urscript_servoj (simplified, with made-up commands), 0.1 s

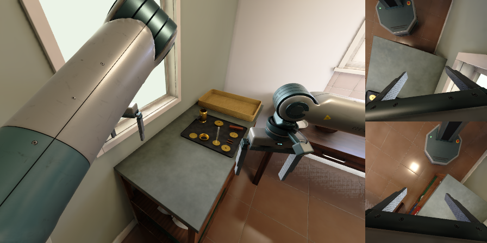R joints 92 44 -82 125 -84 97 -99, 486 -192 326, 0 0 -100, 0 100 0, 128. L joints 122 -18 139 94 56 56 128, 640 335 288, 0 0 -100, 0 100 0, 128. Torso joints 772. Base. Head 8 35. Camera 142 11 754, 81 11 -58, 14 -99 0
right: servoj([1.5986, 0.7737, -1.4242, 2.1821, -1.4598, 1.6941, -1.7243])
right: rq_move(0)
left: servoj([2.1234, -0.3173, 2.4191, 1.6379, 0.9790, 0.9719, 2.2405])
left: rq_move(0)
set_torso([0.772])
set_base([0.000, 0.000, 0.0000])
set_head([0.1408, 0.6167])

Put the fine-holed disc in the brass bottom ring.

right: servoj([1.5979, 0.7737, -1.4244, 2.1804, -1.4604, 1.6939, -1.7261])
left: servoj([2.1217, -0.3176, 2.4185, 1.6351, 0.9780, 0.9730, 2.2429])
set_base([0.021, -0.059, 0.0882])
